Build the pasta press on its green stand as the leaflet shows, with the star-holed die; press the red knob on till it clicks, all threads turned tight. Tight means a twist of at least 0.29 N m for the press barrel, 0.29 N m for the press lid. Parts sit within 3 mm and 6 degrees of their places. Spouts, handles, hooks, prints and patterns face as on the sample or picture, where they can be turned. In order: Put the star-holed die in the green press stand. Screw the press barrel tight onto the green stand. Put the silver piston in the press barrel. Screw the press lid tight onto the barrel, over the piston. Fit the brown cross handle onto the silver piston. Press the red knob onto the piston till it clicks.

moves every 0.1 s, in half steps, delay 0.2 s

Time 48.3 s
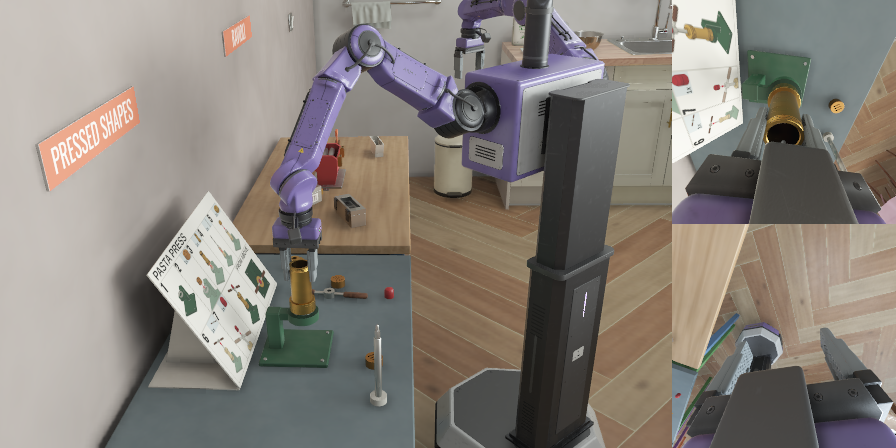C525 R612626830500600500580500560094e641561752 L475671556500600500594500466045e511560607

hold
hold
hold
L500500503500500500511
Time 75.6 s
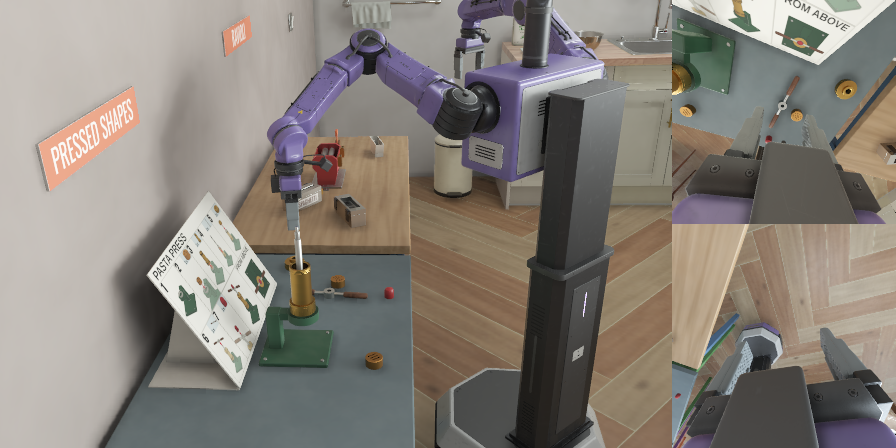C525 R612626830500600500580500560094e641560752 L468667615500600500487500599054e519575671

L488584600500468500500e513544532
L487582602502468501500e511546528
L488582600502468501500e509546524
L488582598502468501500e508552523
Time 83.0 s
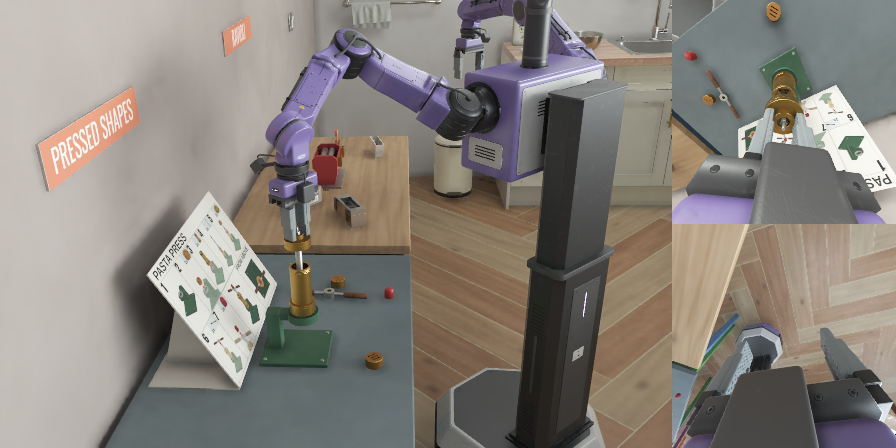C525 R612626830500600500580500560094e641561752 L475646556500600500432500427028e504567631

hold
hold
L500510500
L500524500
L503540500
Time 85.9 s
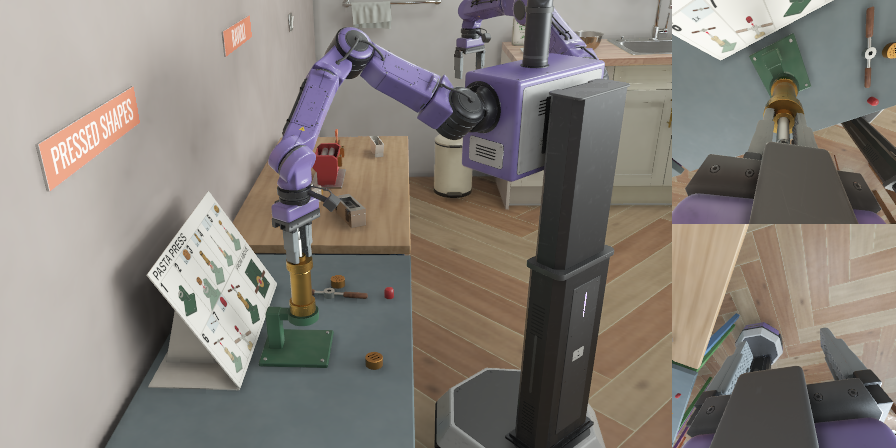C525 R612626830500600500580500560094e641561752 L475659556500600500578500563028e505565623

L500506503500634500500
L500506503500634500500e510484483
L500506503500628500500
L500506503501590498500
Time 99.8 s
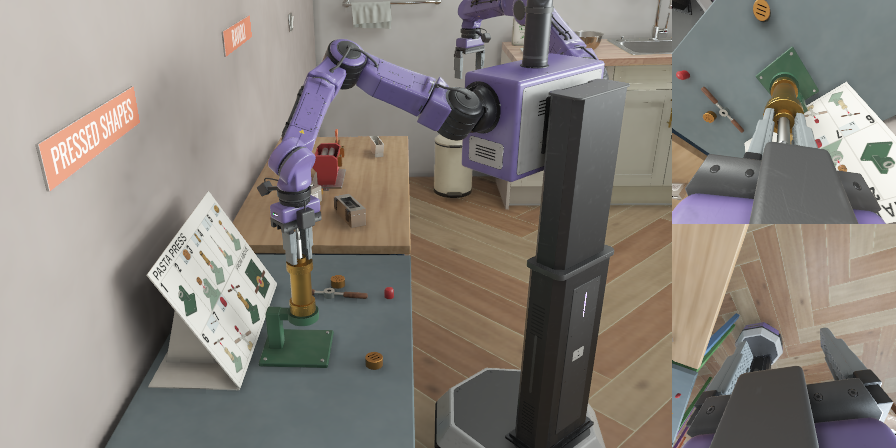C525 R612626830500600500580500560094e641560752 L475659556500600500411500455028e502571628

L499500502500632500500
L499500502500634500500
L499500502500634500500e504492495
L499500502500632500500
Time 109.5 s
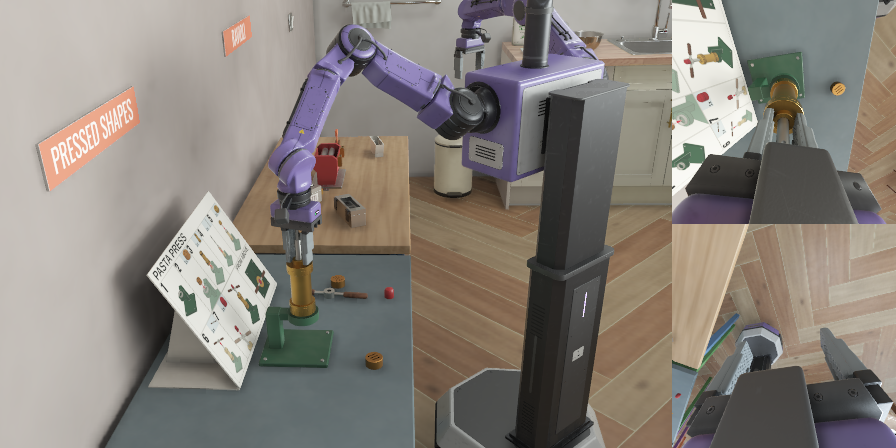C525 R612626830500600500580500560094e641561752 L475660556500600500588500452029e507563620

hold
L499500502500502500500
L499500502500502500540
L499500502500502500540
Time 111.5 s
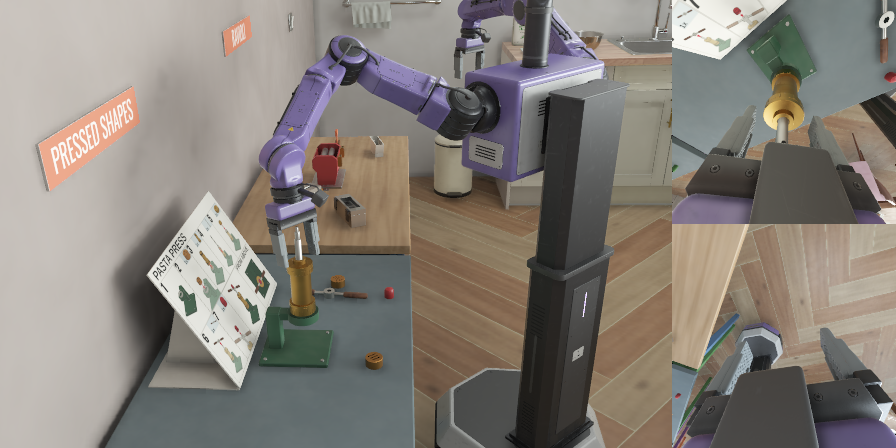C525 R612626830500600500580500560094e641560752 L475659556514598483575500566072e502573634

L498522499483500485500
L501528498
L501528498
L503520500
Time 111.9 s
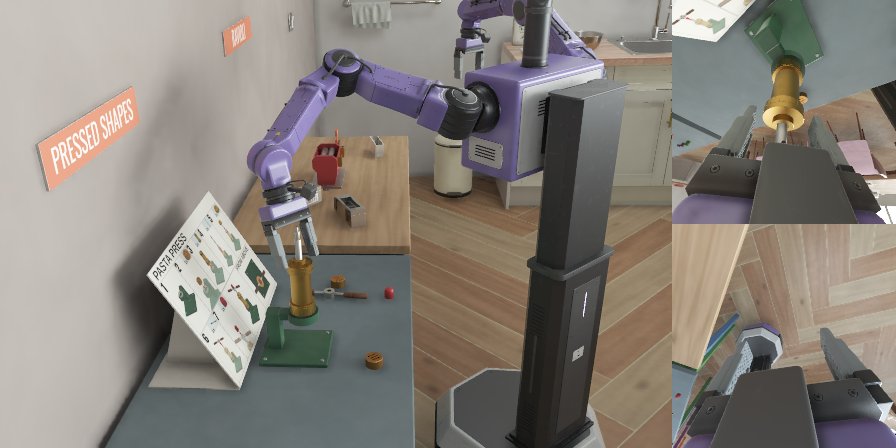C525 R612626830500600500580500560094e641560752 L474662556525593472575500566072e500580639

hold
hold
L500500500500500500460
L500500500500500500460
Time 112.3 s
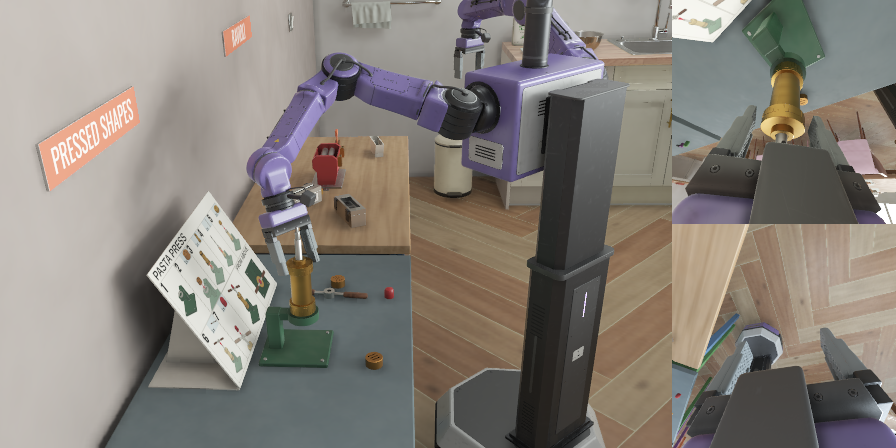C525 R612626830500600500580500560094e641560752 L475665556525593472575500566072e499581639

L500500500500500500460
L500500500500500500490
L500500500500504500490
L500500500500516500490
L500500500500532500500
L500500500500548500500e509488524
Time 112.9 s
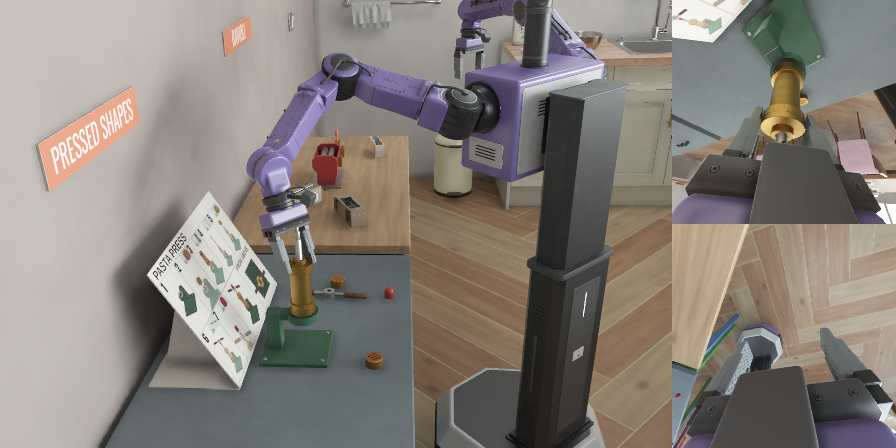C525 R612626830500600500580500560094e641560752 L475665556525593472575500566056e499581639

L499500502500552500500
L500500500500552500500
L500500500500550500500
L500500500500540500500
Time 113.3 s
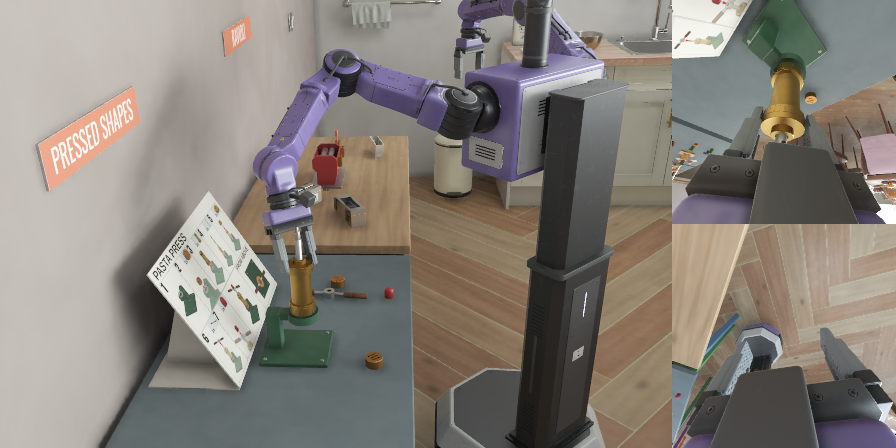C525 R612626830500600500580500560094e641560752 L475665556517593467588500547056e501579642

hold
L499498502
hold
hold
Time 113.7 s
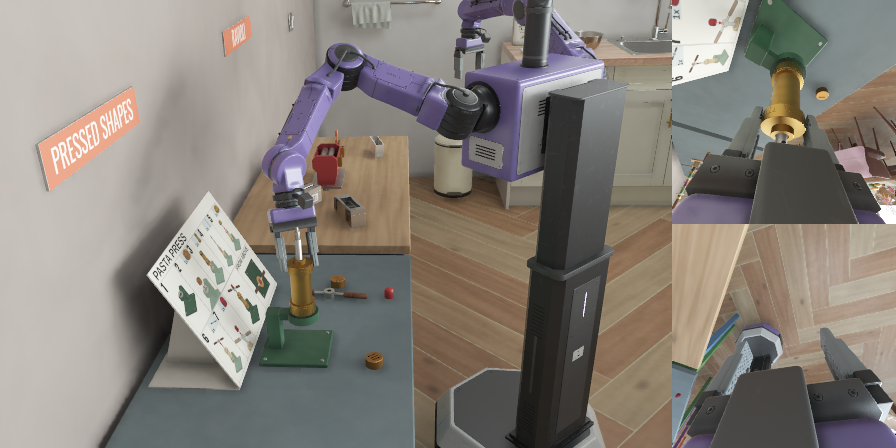C525 R612626830500600500580500560094e641560752 L475665556511593464596500530056e502576643

L499498502500504500516
hold
L499498502500504500500
L500500500
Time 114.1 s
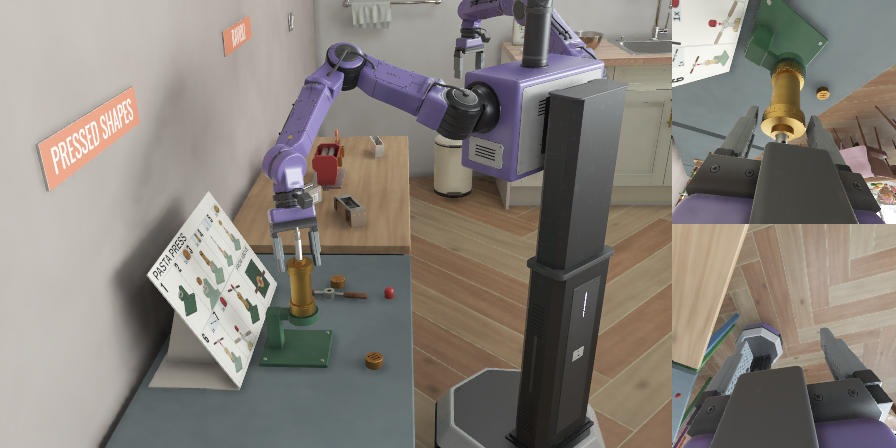C525 R612626830500600500580500560094e641560752 L475665556511593464596500529072e502576643

hold
hold
hold
L502476501500494503500
L502448501504490505500
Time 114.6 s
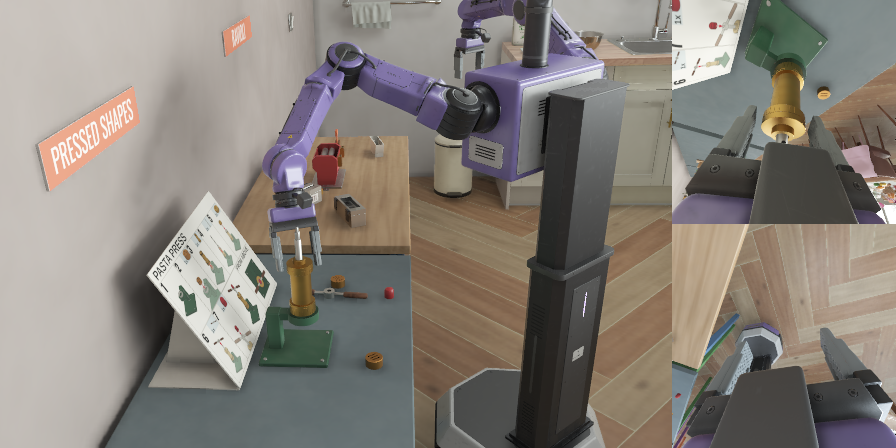C525 R612626830500600500580500560094e641560752 L475665556510593464596500528072e502576643

L500414503506482509500e520462507
L500394503507478510500e524458508
L501384506506474512500
L504390515507472510500
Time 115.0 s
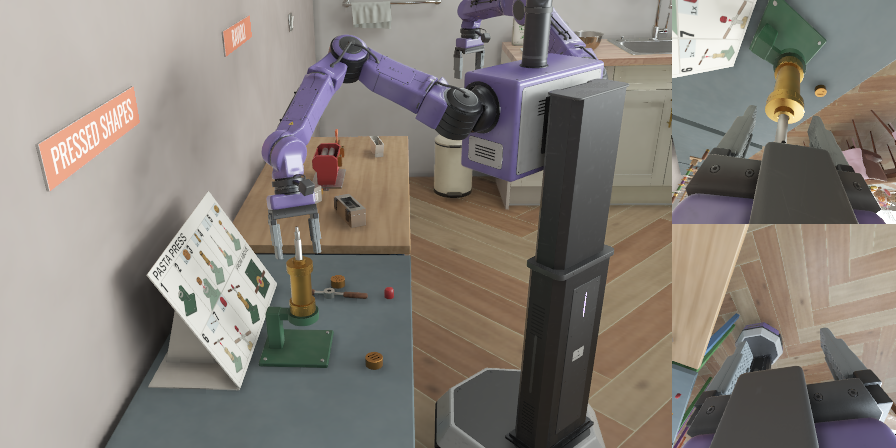C525 R612626830500600500580500560094e641560752 L475652557509594467593504536072e505570644

L509412539507472510500
L514442565507472510471
L520484587507472510500e539484561
L523520597508470509500e534498565
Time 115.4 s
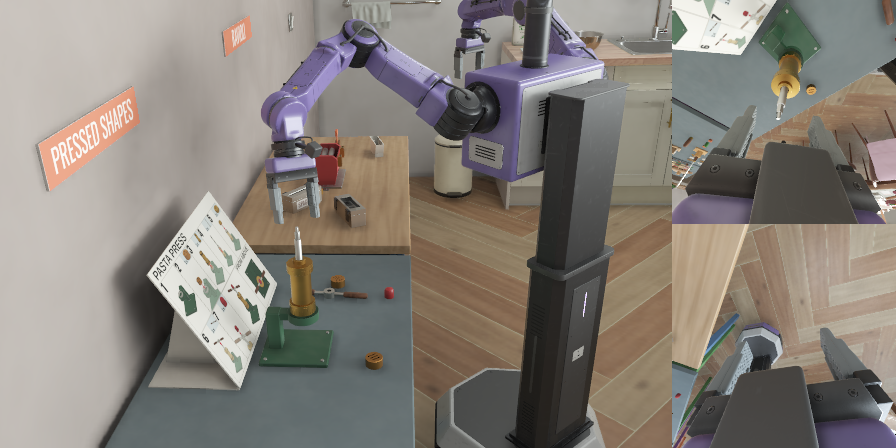C525 R612626830500600500580500560094e641560752 L476635564507596473584509553057e512562648

L519558591508470509500e523512557
L518584580508472509500e514516542
L516604569508472509500e503522530
L515610563510472507500e496524519
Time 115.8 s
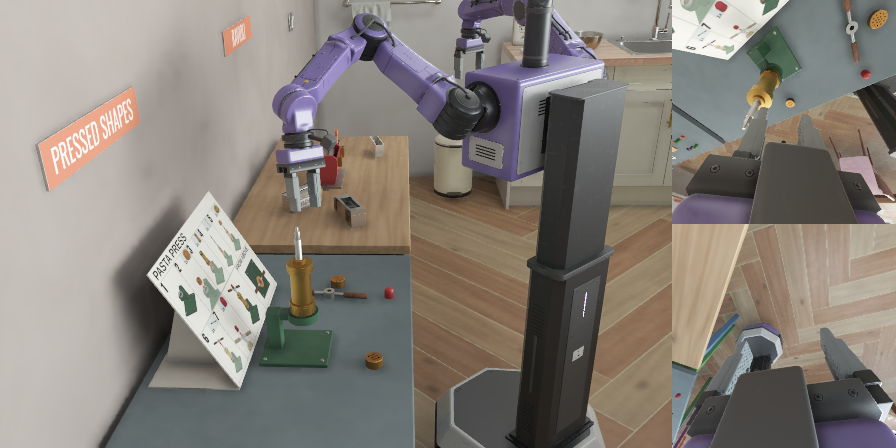C525 R612626830500600500580500560094e641560752 L480645580505598479573511568043e517563659

L515612563510470507500e492526514
L514610565510472507500e490524510
L514610565510472507500e488524506
L514610565510472507500e484526501
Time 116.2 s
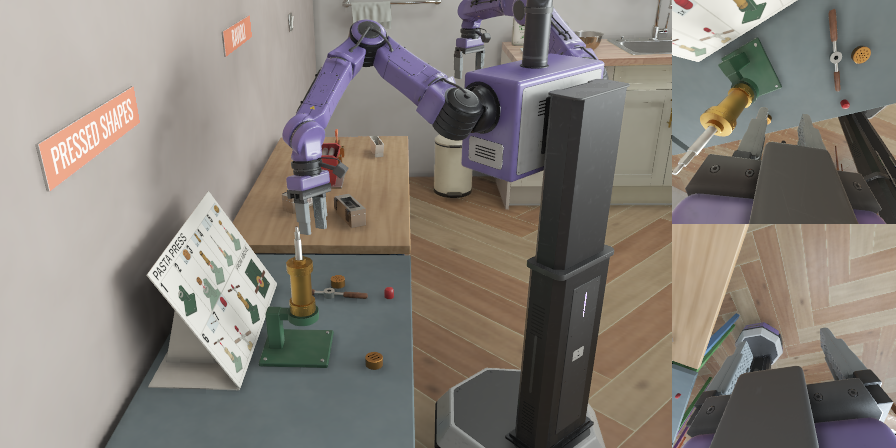C525 R612626830500600500580500560094e641560752 L482665591504599485559510580043e516567662

L515610563510470507500e481528499
L515610563510470507500e479530495
L515610563511470506500e476534492
L514608562511472506500
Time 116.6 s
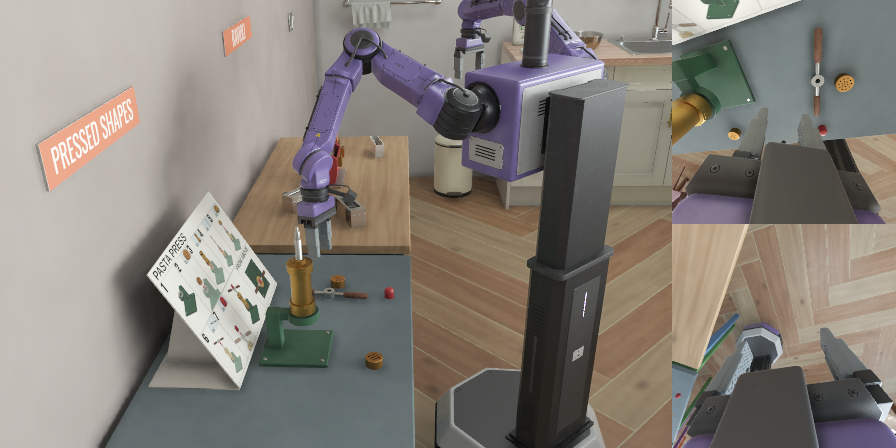C525 R612626830500600500580500560094e641560752 L485682601503600491545507589043e513572662

L513602557509472504500
L510592547509472504500
L506572532508476503500e475534479
L504550518508482503500e480526483
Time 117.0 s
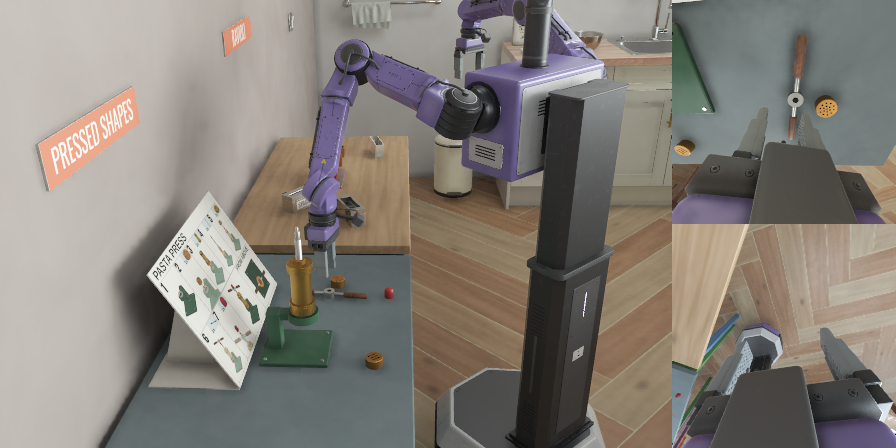C525 R612626830500600500580500560094e641560752 L487701612501600496528503596043e508579659

L501526508
L500510503503494502500
L500502500502498501500
hold
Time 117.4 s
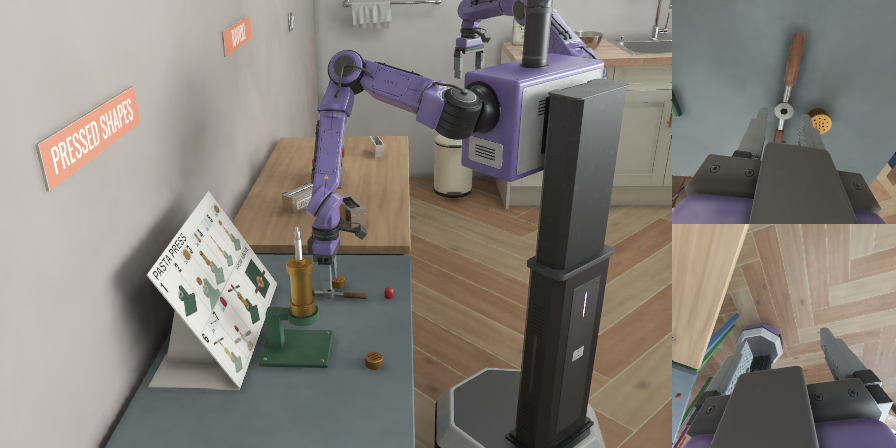C525 R612626830500600500580500560094e641560752 L487708614500600500520500598043e505583657

hold
L500508500
L500518500
L500530500
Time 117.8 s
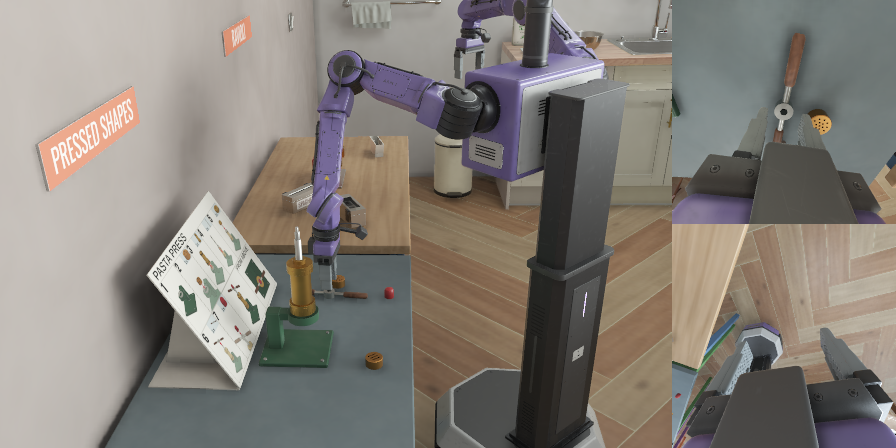C525 R612626830500600500580500560094e641560752 L487709614500600500520500598043e505583657

L500536500
L500536500
L500528500
L500516500
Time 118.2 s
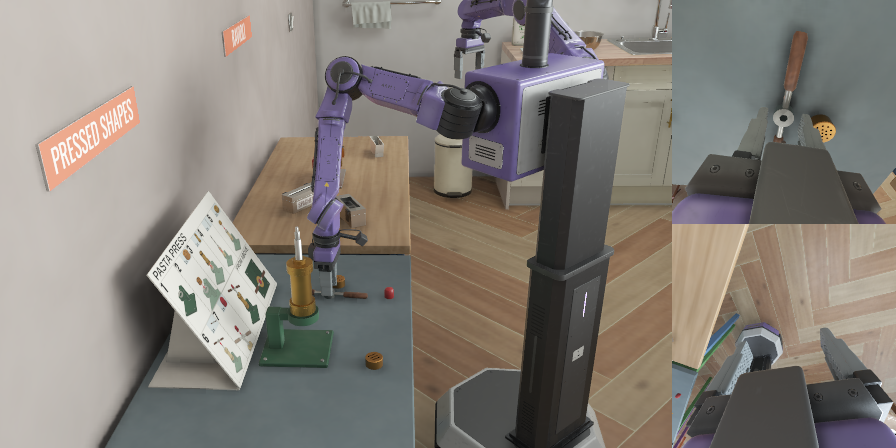C525 R612626830500600500580500560094e641560752 L487714614500600500520500598043e503588655

hold
hold
L501500498500500500460
L501500498500500500460
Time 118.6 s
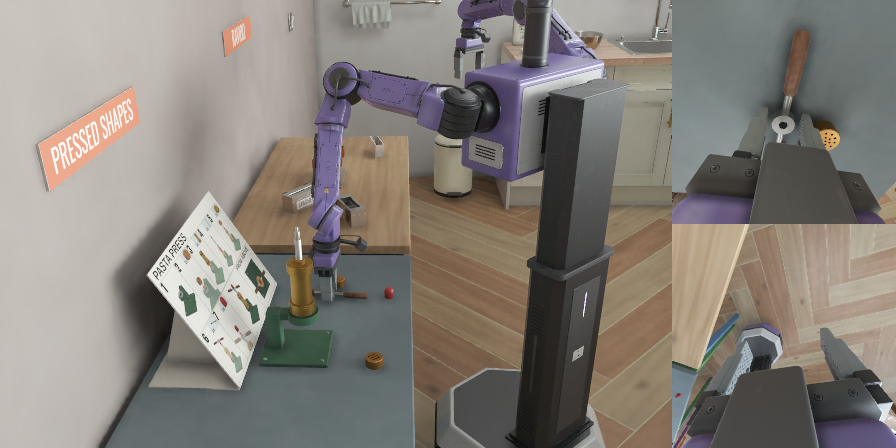C525 R612626830500600500580500560094e641560752 L487716614500600500520500598043e502589655

L500500500500500500460
L500500500
L500498500
L500484500500492500500
L500464500500482500500
L500440497500470500500e517452507
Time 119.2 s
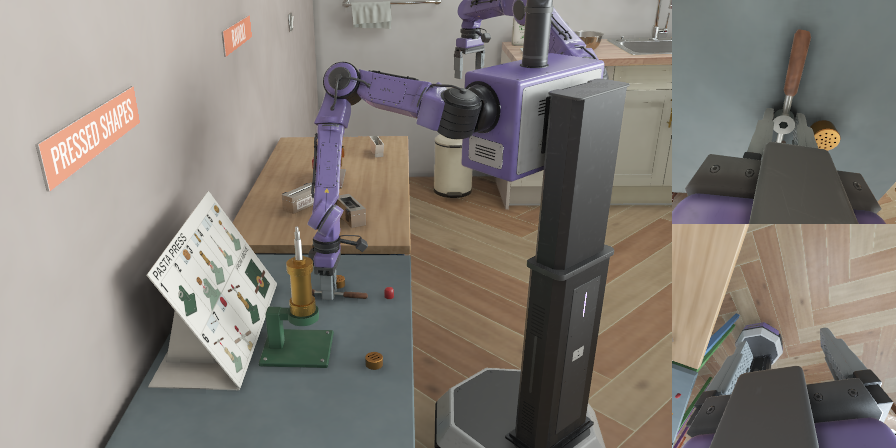C525 R612626830500600500580500560094e641560752 L487716614500600500520500598029e502589654

L500420493498462499500e524438508
L498404486500458500500e532430511
L495394476500456500500e536428509
L494388468500456500500e538432509
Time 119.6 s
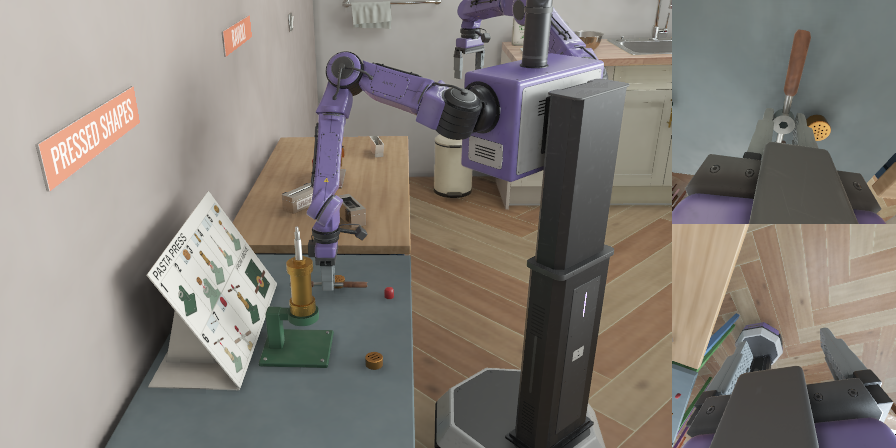C525 R612626830500600500580500560094e641560752 L487705613500600500501500600029e506578656

L493384462501454498500e540436510
L491382461501454498500
L493382460501454498500
L491382461498456499500
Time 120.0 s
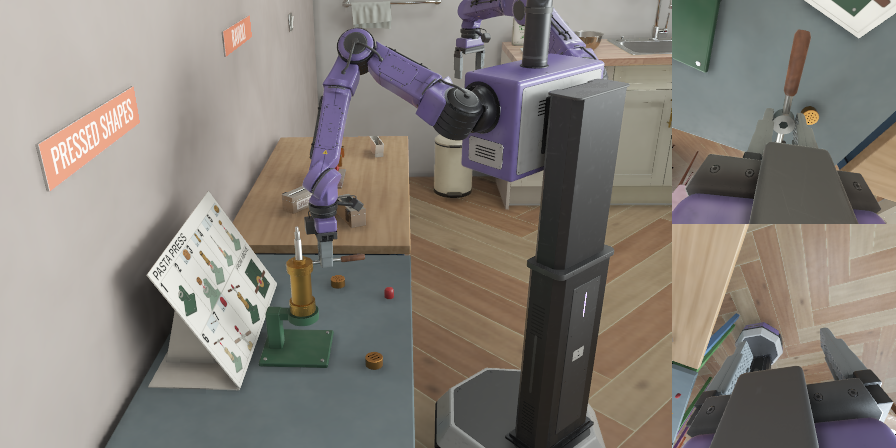C525 R612626830500600500580500560094e641560752 L486685608500600500474500597029e513566657

L491382461498456499500e539462511
L491382461498454499500e536468512
L491380461500454500500e531472505
L493382460500454500500e528472499
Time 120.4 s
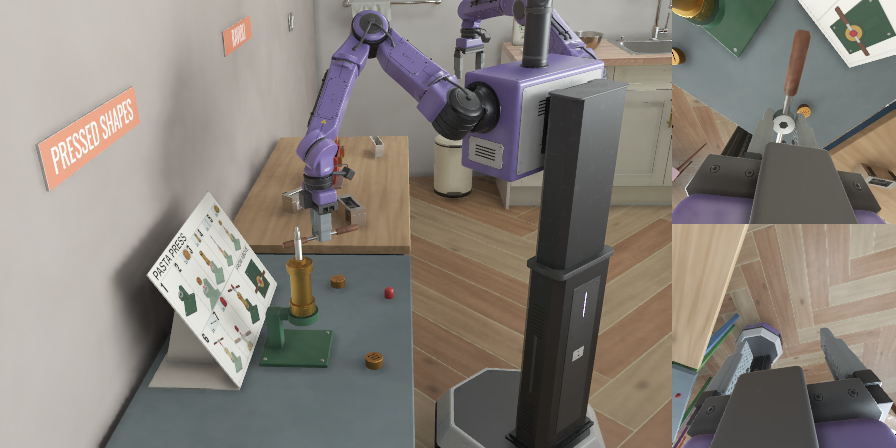C525 R612626830500600500580500560094e641560752 L485664601500600500448500586029e520558659

L489384457500456500500e523474492
L489396447500456497500e510480480
L485412437498456499500e493484465
L482442417500456500500e470494446
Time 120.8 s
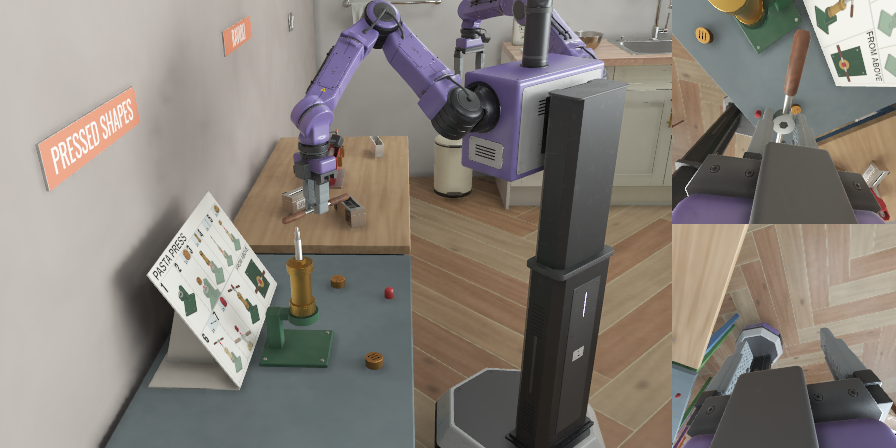C525 R612626830500600500580500560094e641560752 L483643594499600500427499568029e525553657

L476468398500454500500e453502428
L474488384500454500500e445514412
L473496378500456500500e447518406
L476502388499456502500
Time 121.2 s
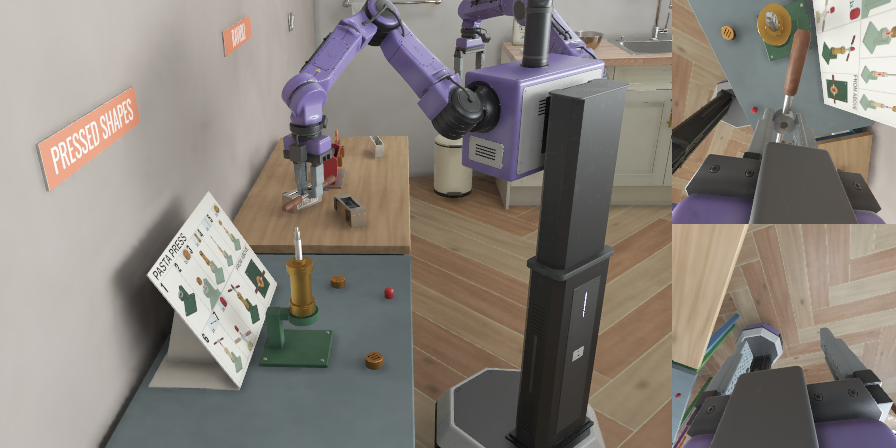C525 R612626830500600500580500560094e641560752 L480633579500600501411500545029e518553646

L481506401497458500500
L485512429497462500500
L489514457499470502500
L493512482499482502500
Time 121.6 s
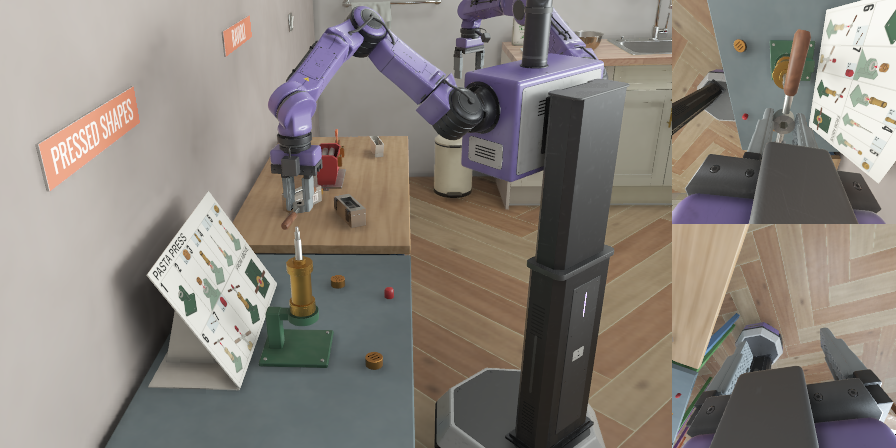C525 R612626830500600500580500560094e641560752 L476634558501600501401501517029e511557631

hold
hold
hold
hold
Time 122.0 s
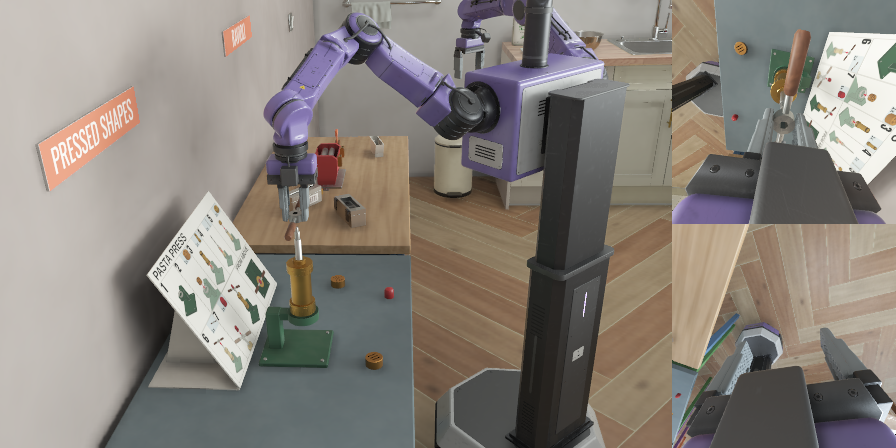C525 R612626830500600500580500560094e641560752 L475636556500600500400500509029e510558629

L501506498
L501514498
L503524500
L502530501
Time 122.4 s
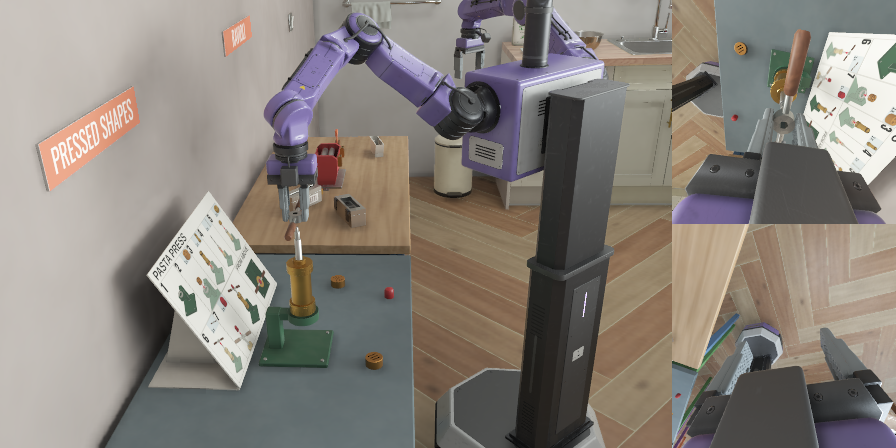C525 R612626830500600500580500560094e641560752 L475637556500600500400500509029e510558628

L500530500
L500526500
L500518500
L500512500e493510502
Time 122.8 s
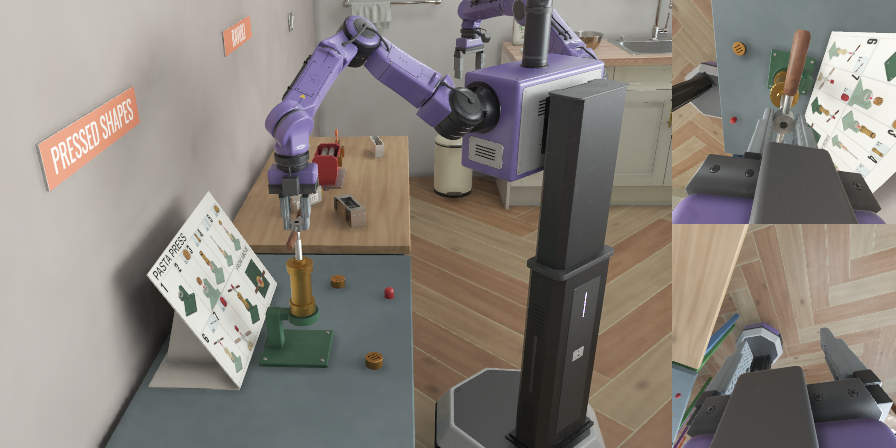C525 R612626830500600500580500560094e641560752 L475642556500600500400500509029e509560628

hold
hold
hold
hold
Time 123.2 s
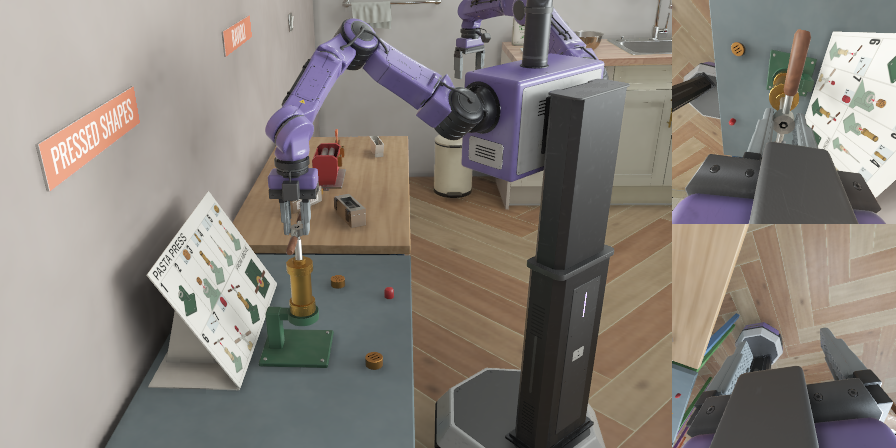C525 R612626830500600500580500560094e641560752 L475643556500600500400500509029e508561628

L500502500
L500506500
L500512500
L500514500
L502512501
L500510500
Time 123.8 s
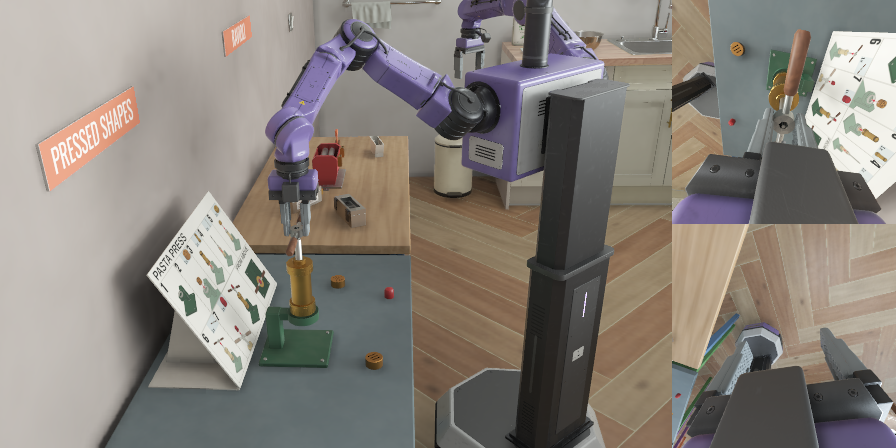C525 R612626830500600500580500560094e641560752 L475645556500600500400500509029e507562628

hold
hold
hold
L502500501500500500522
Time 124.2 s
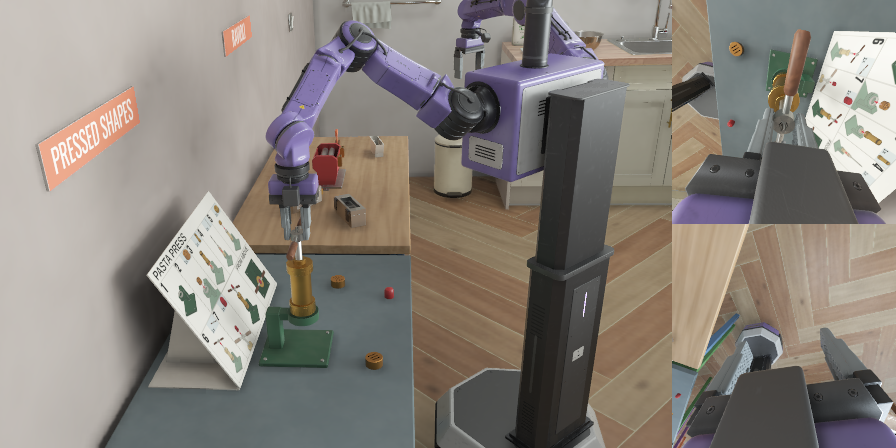C525 R612626830500600500580500560094e641560752 L475646556500600500400500509029e507562627

hold
hold
L500500500
hold
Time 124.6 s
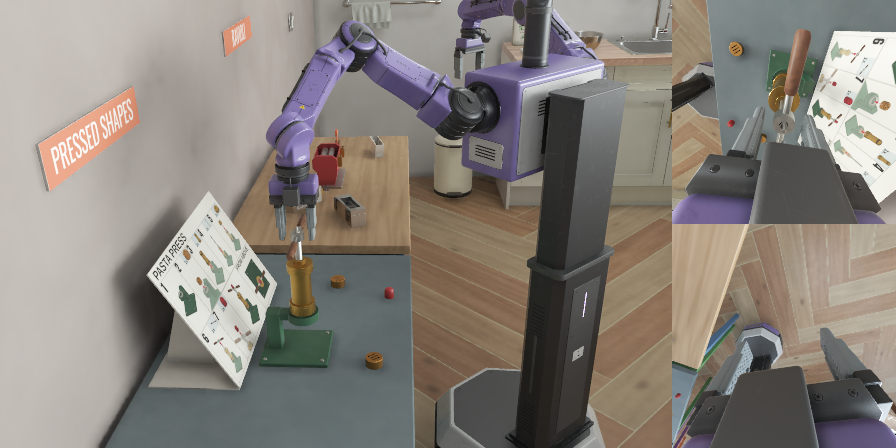C525 R612626830500600500580500560094e641560752 L475646556500600500400500509051e507562628

hold
L500484500500492500500
L502464501501482498500
L505444506500468497500
L517438515501460496500
L534448535499456494500e519482549
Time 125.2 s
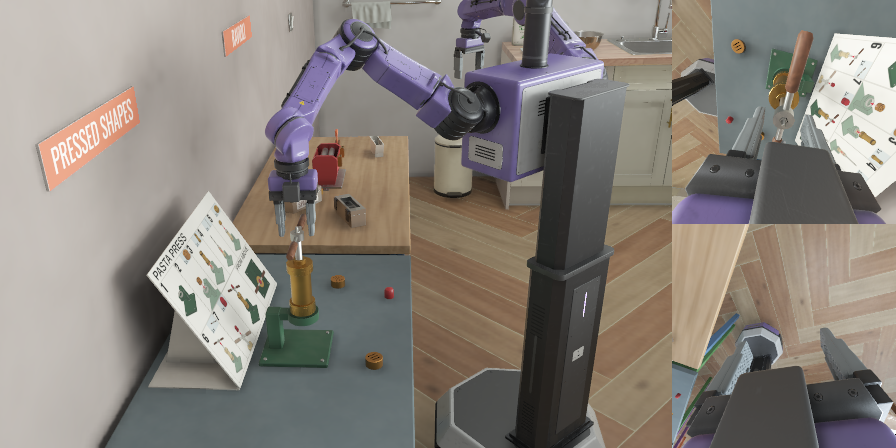C525 R612626830500600500580500560094e641560752 L475642556501600500400501500051e508560628

L553466556499454494500e523484569
L569488578499454494500e529488589
L579502588499452494500e537490595
L582518591499454494500e538498593
